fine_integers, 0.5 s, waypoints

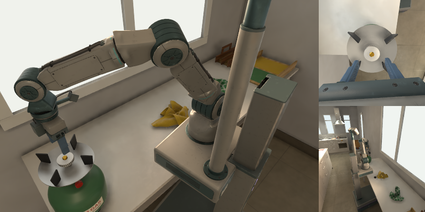R 315 499 1132, 0 1 -100, -100 2 0, 64. Base. Camera -226 645 1650, 51 -60 -62, -77 -64 -1
31479,49937,113239,-22000,22343,73,6386,0,0,0

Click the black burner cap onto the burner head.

31481,49970,113418,-22002,22352,65,6386,-117,0,13
